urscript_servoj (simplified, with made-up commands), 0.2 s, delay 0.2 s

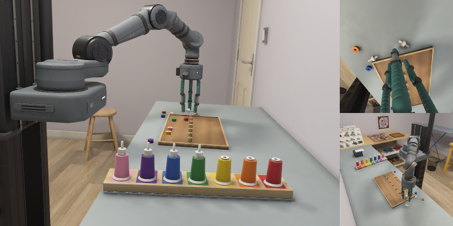R joints -71 26 56 63 -20 71 -92, 450 490 43, 1 1 -100, 88 47 1, 46. Torso joints 710. Base. Camera 431 -924 335, -5 97 -22, 100 6 5
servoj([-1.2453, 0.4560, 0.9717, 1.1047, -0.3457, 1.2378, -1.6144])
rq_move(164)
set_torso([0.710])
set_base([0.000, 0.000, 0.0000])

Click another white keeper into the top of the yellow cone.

servoj([-1.2141, 0.3186, 1.0571, 0.9211, -0.3902, 1.3636, -1.5517])
rq_move(171)
set_base([0.000, 0.000, -0.0001])
